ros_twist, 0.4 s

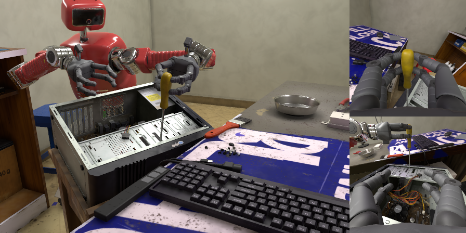R 584 411 866, 22 93 -31, 96 -27 -13, 70, tips 18 -43 146, 18 43 147, -18 43 147, -18 -43 147. L 674 686 909, 98 -2 -18, 2 -98 20, 20, tips 18 17 145, 18 -18 145, -18 -17 146, -18 17 146. Camera 1417 1043 1104, -86 -39 -33, -41 91 -2

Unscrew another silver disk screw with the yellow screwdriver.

right_twist: {linear: {x: 0.000, y: 0.000, z: 0.000}, angular: {x: 0.00, y: 0.00, z: 0.00}}
right_gripper: {position: 0.071}
right_thumb: {thumb_x: 0.000, thumb_y: 0.000, thumb_z: 0.000}
right_index: {index_x: 0.000, index_y: 0.000, index_z: 0.000}
right_middle: {middle_x: 0.000, middle_y: 0.000, middle_z: 0.000}
right_ring: {ring_x: 0.000, ring_y: 0.000, ring_z: 0.000}
left_twist: {linear: {x: 0.000, y: 0.000, z: -0.001}, angular: {x: -0.02, y: -0.04, z: -0.11}}
left_gripper: {position: 0.005}
left_thumb: {thumb_x: 0.000, thumb_y: 0.000, thumb_z: 0.000}
left_index: {index_x: 0.000, index_y: 0.000, index_z: 0.000}
left_middle: {middle_x: 0.000, middle_y: 0.000, middle_z: 0.000}
left_ring: {ring_x: 0.000, ring_y: 0.000, ring_z: 0.000}
